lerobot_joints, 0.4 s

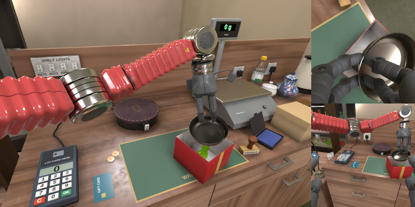R joints 54 22 -24 87 117 -88 36, 500 -33 330, -27 95 -17, 96 28 2, 126, tips 18 -74 147, 18 74 147, -18 74 147, -18 -74 147. L joints 65 39 -25 57 -123 103 -121, 642 447 156, 17 -22 -96, -52 -85 11, 0, tips 18 6 146, 18 -6 146, -18 -7 145, -18 5 146. Torso joints 493. Camera 323 79 462, 31 81 -50, 94 -34 4
{"right_j1.pos": 53.6, "right_j2.pos": 21.8, "right_j3.pos": -24.2, "right_j4.pos": 87.2, "right_j5.pos": 117.2, "right_j6.pos": -87.6, "right_j7.pos": 36.4, "right_grip.pos": 100, "right_thumb_x.pos": 18.4, "right_thumb_y.pos": -73.8, "right_thumb_z.pos": 146.7, "right_index_x.pos": 18.4, "right_index_y.pos": 73.6, "right_index_z.pos": 146.7, "right_middle_x.pos": -18.4, "right_middle_y.pos": 73.6, "right_middle_z.pos": 146.7, "right_ring_x.pos": -18.4, "right_ring_y.pos": -73.6, "right_ring_z.pos": 146.7, "left_j1.pos": 65.2, "left_j2.pos": 39.0, "left_j3.pos": -25.0, "left_j4.pos": 56.6, "left_j5.pos": -122.6, "left_j6.pos": 103.3, "left_j7.pos": -120.7, "left_grip.pos": 0, "left_thumb_x.pos": 17.9, "left_thumb_y.pos": 6.3, "left_thumb_z.pos": 145.6, "left_index_x.pos": 18.4, "left_index_y.pos": -5.8, "left_index_z.pos": 145.5, "left_middle_x.pos": -18.4, "left_middle_y.pos": -7.0, "left_middle_z.pos": 145.4, "left_ring_x.pos": -18.4, "left_ring_y.pos": 5.4, "left_ring_z.pos": 146.1, "t1.pos": 492.7}

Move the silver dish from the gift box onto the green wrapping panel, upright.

{"right_j1.pos": 53.6, "right_j2.pos": 21.9, "right_j3.pos": -24.1, "right_j4.pos": 87.3, "right_j5.pos": 117.2, "right_j6.pos": -87.6, "right_j7.pos": 36.4, "right_grip.pos": 100, "right_thumb_x.pos": 18.4, "right_thumb_y.pos": -73.8, "right_thumb_z.pos": 146.7, "right_index_x.pos": 18.4, "right_index_y.pos": 73.6, "right_index_z.pos": 146.7, "right_middle_x.pos": -18.4, "right_middle_y.pos": 73.6, "right_middle_z.pos": 146.7, "right_ring_x.pos": -18.4, "right_ring_y.pos": -73.6, "right_ring_z.pos": 146.7, "left_j1.pos": 65.6, "left_j2.pos": 39.0, "left_j3.pos": -25.1, "left_j4.pos": 56.4, "left_j5.pos": -122.7, "left_j6.pos": 103.7, "left_j7.pos": -119.8, "left_grip.pos": 0, "left_thumb_x.pos": 18.3, "left_thumb_y.pos": -23.9, "left_thumb_z.pos": 124.2, "left_index_x.pos": 18.4, "left_index_y.pos": 36.0, "left_index_z.pos": 110.7, "left_middle_x.pos": -18.4, "left_middle_y.pos": 36.7, "left_middle_z.pos": 110.9, "left_ring_x.pos": -18.4, "left_ring_y.pos": -36.5, "left_ring_z.pos": 110.3, "t1.pos": 492.7}
